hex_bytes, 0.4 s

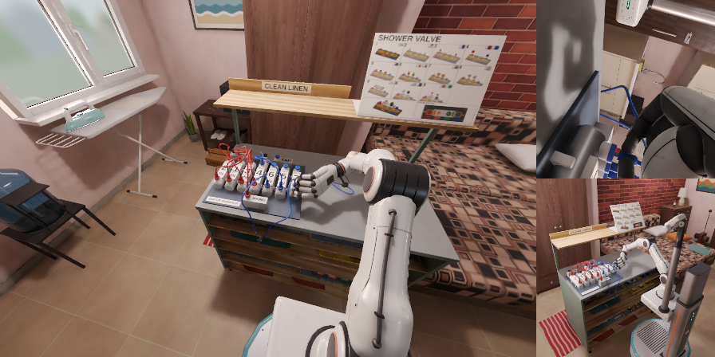R 113 587 567, -87 37 33, -38 -5 -92, 0, tips 22 52 154, 26 79 157, 10 64 88, -14 61 79, -32 59 72. Base. Head 14 43. Camera 1541, 0 69 73, 100 0 0

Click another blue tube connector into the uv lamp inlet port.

8008008007F87F77FAFF6800800800800800800800800800800800800800800800800800800800800
